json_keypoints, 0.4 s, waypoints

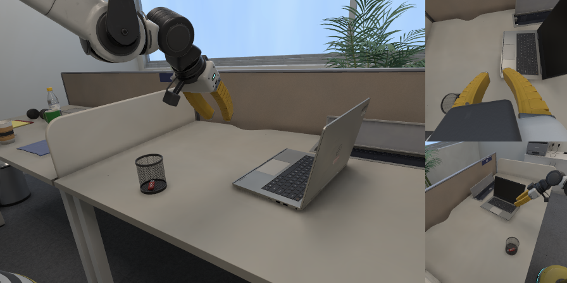R 607 -125 232, 64 7 -77, 11 -99 -1, 34. Camera 60 -511 407, 75 57 -34, 58 -81 -8
{"arm": {"points": [531.1, -134.1, 323.9, 604.5, -98.7, 231.9, 610.3, -151.9, 231.6]}}

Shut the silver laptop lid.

{"arm": {"points": [582.5, -271.0, 350.9, 658.0, -240.8, 258.8, 660.5, -293.8, 258.7]}}
